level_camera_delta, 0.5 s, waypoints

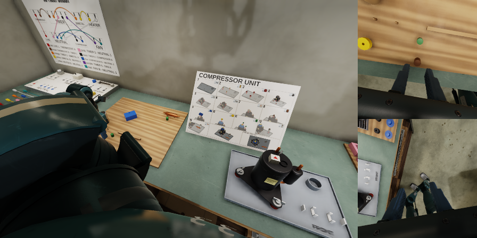R 471 276 -105, 0 100 -1, 12 0 -99, 48. L -340 480 443, 0 100 0, 90 0 -43, 31. Base. Head 48 41. Camera 554, 0 66 75, 100 0 0

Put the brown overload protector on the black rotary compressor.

R500500500 L500545500500500500500 B500500500
